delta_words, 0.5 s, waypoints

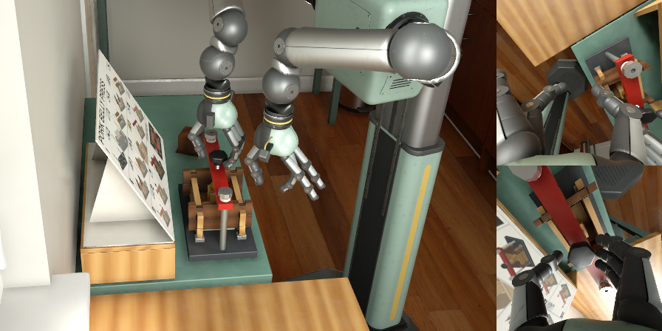R -21 880 1382, 3 100 -2, 97 -4 -26, 52, tips 0 -35 145, 23 34 146, 0 34 147, -23 33 146. L 102 854 1244, 0 100 0, -92 0 39, 38, tips 0 29 145, 23 -102 129, 0 -27 146, -23 -103 129. Base. Camera 1078, 3 55 84, 100 -6 0

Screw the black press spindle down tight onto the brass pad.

R right 1 near 2 ccw 65 tipleft 1 open 1t500500500i500500500m500500500r500500500 L right 0 close 1t500500500i500500500m500500500r500500500 B500499500
